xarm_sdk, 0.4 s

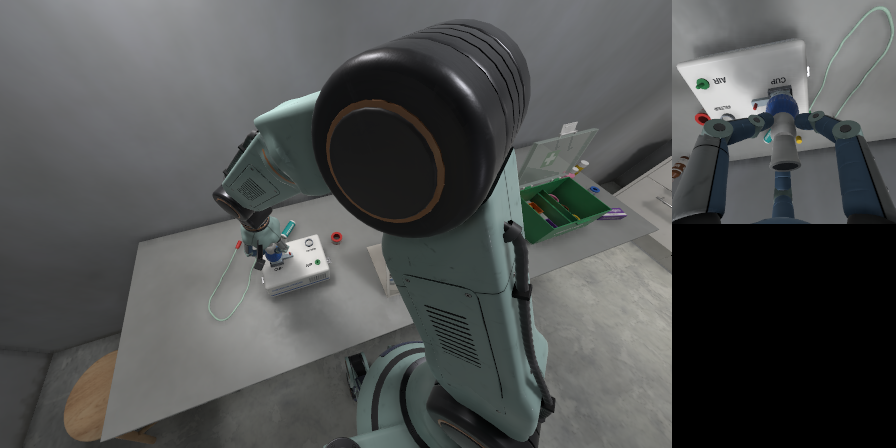R 377 319 175, 12 4 -99, 53 84 10, 29, tips 0 -22 145, 18 12 145, -21 10 146. Base. Camera 42 196 730, 56 -11 -82, -20 -98 0
arm.set_servo_cartesian([377.1, 318.5, 174.6, 174.5, 4.4, 147.3])
arm.set_gripper_position(173)
arm.move_thumb(0.0, -22.0, 145.0)
arm.move_index(18.2, 12.1, 144.9)
arm.move_middle(-21.3, 10.1, 145.8)
base.move(0.0, 0.0, 0.0)

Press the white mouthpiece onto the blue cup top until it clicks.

arm.set_servo_cartesian([377.2, 318.5, 195.4, 174.5, 4.4, 147.3])
arm.set_gripper_position(170)
arm.move_thumb(0.0, -21.9, 144.9)
arm.move_index(18.2, 12.3, 144.8)
arm.move_middle(-20.5, 9.9, 145.3)
base.move(-0.1, -0.2, 0.0)
